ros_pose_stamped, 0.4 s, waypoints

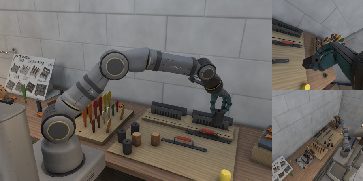R 444 -467 252, 1 0 -100, 72 -69 1, 33, tips 13 15 105, 18 61 105, 3 62 105. Base. Camera -416 -491 657, 85 38 -38, 41 -91 1
pose: {position: {x: 0.4437, y: -0.4665, z: 0.2515}, orientation: {x: 0.920, y: 0.391, z: 0.005, w: 0.001}}
gripper: {position: 0.0334}
thumb: {thumb_x: 0.0126, thumb_y: 0.0154, thumb_z: 0.1047}
index: {index_x: 0.0176, index_y: 0.0612, index_z: 0.1052}
middle: {middle_x: 0.0029, middle_y: 0.0617, middle_z: 0.1052}
base: {forward: 0.0000, left: 0.0000, turn_left: 0.000}

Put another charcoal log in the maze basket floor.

pose: {position: {x: 0.4659, y: -0.3024, z: 0.2775}, orientation: {x: 0.909, y: 0.416, z: 0.000, w: 0.003}}
gripper: {position: 0.0185}
thumb: {thumb_x: 0.0135, thumb_y: 0.0280, thumb_z: 0.1026}
index: {index_x: 0.0174, index_y: 0.0529, index_z: 0.1034}
middle: {middle_x: 0.0031, middle_y: 0.0576, middle_z: 0.1041}
base: {forward: 0.0000, left: 0.0002, turn_left: 0.000}
